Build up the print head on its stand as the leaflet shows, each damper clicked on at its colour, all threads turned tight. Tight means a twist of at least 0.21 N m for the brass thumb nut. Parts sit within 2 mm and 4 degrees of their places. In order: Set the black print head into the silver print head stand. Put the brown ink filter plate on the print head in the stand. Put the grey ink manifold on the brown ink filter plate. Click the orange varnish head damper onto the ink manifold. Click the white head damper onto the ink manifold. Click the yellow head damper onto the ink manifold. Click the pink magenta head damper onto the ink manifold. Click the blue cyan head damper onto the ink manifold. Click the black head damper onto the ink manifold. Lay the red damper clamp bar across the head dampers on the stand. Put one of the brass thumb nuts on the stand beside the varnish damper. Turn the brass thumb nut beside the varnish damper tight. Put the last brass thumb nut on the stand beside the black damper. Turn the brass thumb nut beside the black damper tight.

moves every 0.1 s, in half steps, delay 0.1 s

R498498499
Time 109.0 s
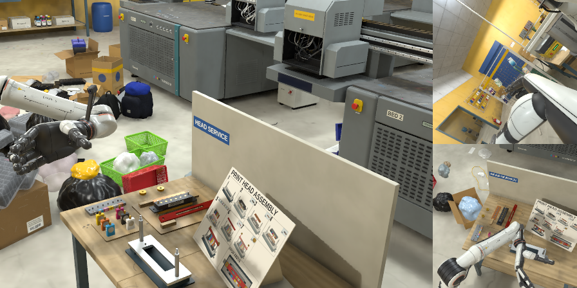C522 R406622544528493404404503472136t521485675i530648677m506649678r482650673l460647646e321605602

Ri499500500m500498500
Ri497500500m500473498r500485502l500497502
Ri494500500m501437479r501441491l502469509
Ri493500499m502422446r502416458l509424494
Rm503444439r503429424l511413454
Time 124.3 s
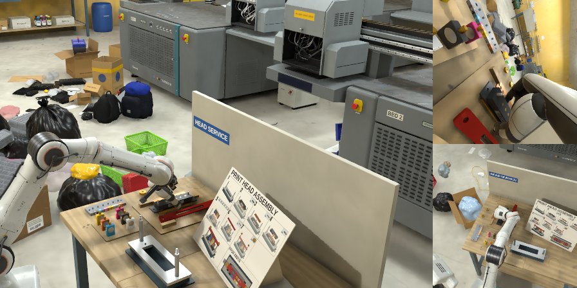C522 R465750710547582533442500582033t522529677i522604678m509561605r486557594l470555585e381654608

hold
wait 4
R500496500
hold
hold
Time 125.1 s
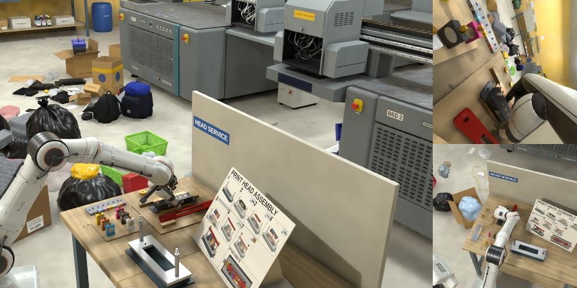C522 R465750710547582533442500582033t522529677i522604678m509561605r486557594l470555585e381654608

hold
Rt500506500i500495500
hold
Rt500506500i500494500
Rt499500500i500494500
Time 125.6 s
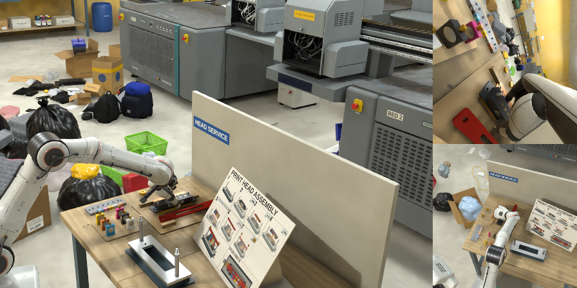C522 R465750710547582533442500582026t522533677i522600678m509561605r486557594l470555585e381654608

Rt500499500i500494500
Rt500506499i500494499r500500499
Rt502520496i502484496m500500496r500500496l501501497
Rt502531492i503473492m500500495l501501496
R500490496t503532490i504471490r500500496
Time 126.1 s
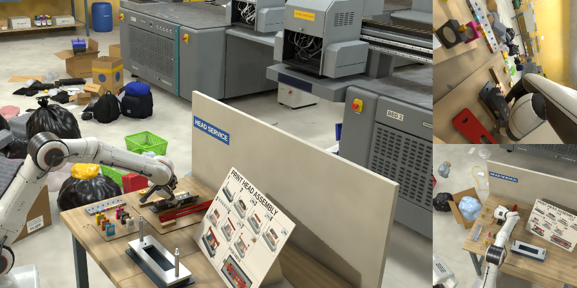C522 R465750710547582533442500582023t521534677i522597678m509561604r486557593l470556584e381654608

R498476495t503528492i504473491m500500495r500500496l501501496
R498456483500504500500i504474492m500500496r500500496
R497434460502510501500t502527492i504473492m500500496r500501496l501501497
R493428440500520500500t503529491i504472491m500500496r500501496l500501497
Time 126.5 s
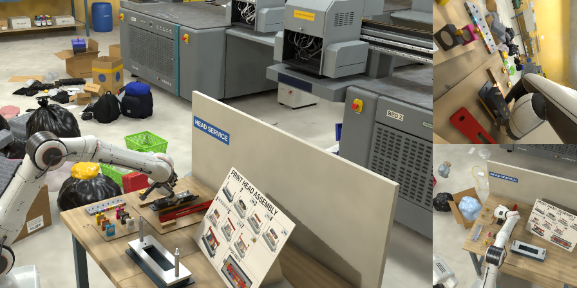C522 R465745709547582532443500582018t522539676i522594678m509561598r486557587l470557579e379653606

R493430433500530500500
R493436433500536500500t503531490i504471490m500500496r499501496l500501497
R494442431497536501500m500501496l500501497
R494444431497538501500
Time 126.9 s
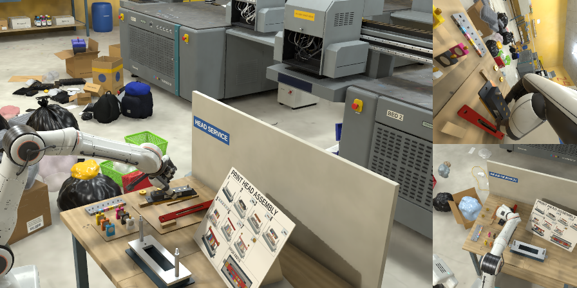C522 R464731695553582523461499592017t522539676i522594678m509562593r486558583l470558575e366644596

R495446432498538499500i504470490m500502498r500502498l500501498
R495450429498538499500
R495450429498538499500
R496450427498538499500m500501499r500502499
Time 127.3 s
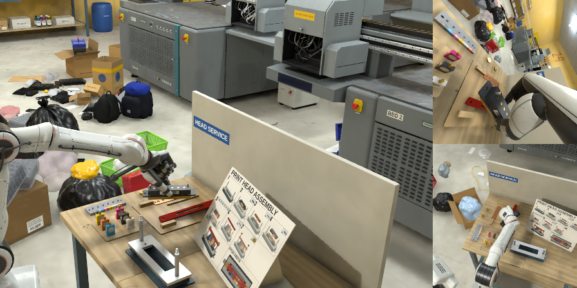C522 R464720679557582507488499599018t522539676i521594678m509563590r486560580l469560573e352639587

R496454427497538501500
R496458426497538501500
R496458426498538499500
R497460424498538499500
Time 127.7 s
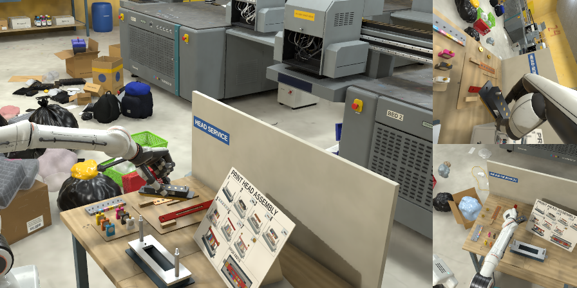C522 R463710662556582491517499599019t522539676i521594678m509564589r486561580l469560572e340638579

R497464424497538501500
R498470419496540500500
R498474418496540500500
R498480418497538501500
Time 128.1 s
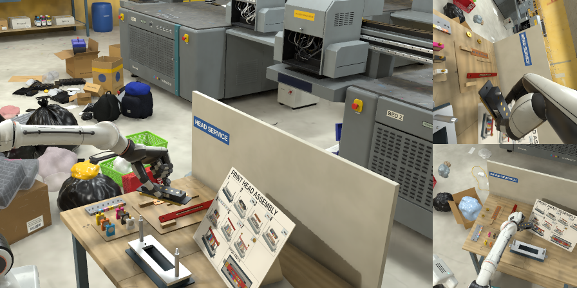C522 R462703644551582475544499590019t522539676i521594678m509564589r486562580l469560572e332639574

R499488416497538501500t501530491
R500506419496538500500
R501528421496538500500
R499554434496534500500
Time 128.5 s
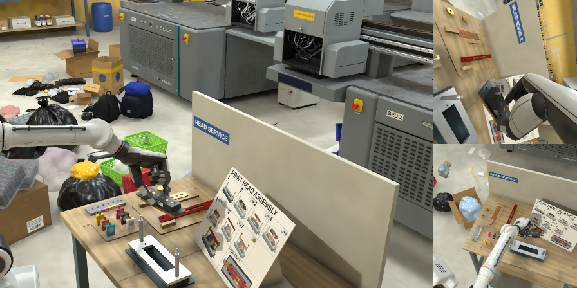C522 R461702626541583462568500573019t521539676i521594678m509564589r486562580l469560572e327639571

R499578454496526500500
R500586475496516500500
R499580488
R497570496
